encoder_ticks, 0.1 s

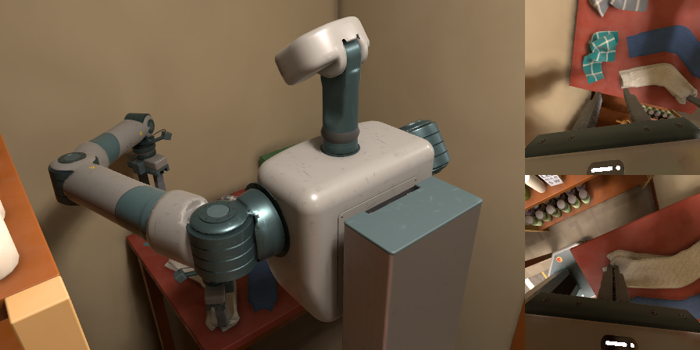R joints 56 -5 -97 103 -126 96 50, 351 149 16, 4 -3 -100, 85 -52 5, 3. L joints 89 23 -94 71 -90 85 -19, 730 144 211, 0 0 -100, -93 -37 0, 52. Torso joints 795. Base. Camera -480 497 980, 74 -45 -50, -56 -83 -7
2686,1995,941,3225,615,3145,2618,3,3058,2304,977,2857,1027,3015,1827,52,795,0,0,2048

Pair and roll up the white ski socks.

2686,2000,946,3227,620,3140,2614,1,3058,2304,977,2857,1027,3015,1826,52,795,0,0,2048
